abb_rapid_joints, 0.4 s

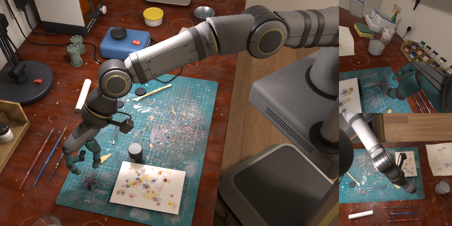R joints -71 72 10 32 12 41 -12, 172 664 48, -24 5 -97, 15 99 1, 15, tips 12 20 104, 13 58 105, 5 36 63. Torso joints 444. Camera -256 713 699, 54 -34 -77, -53 -85 0
MoveAbsJ [-71.3,71.9,10.2,31.9,11.8,40.9,-12.0], vmax, fine, tool0;
g_MoveTo 14.8;
Set_thumb [12.4,20.0,104.3];
Set_index [13.1,58.3,105.4];
Set_middle [5.4,36.5,62.6];
Set_torso [444.3];

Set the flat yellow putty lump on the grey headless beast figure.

MoveAbsJ [-72.0,80.3,10.0,13.9,14.0,54.6,-31.5], vmax, fine, tool0;
Set_thumb [12.0,19.7,104.6];
Set_index [13.1,57.4,104.9];
Set_middle [5.6,36.6,62.4];
Set_torso [442.7];
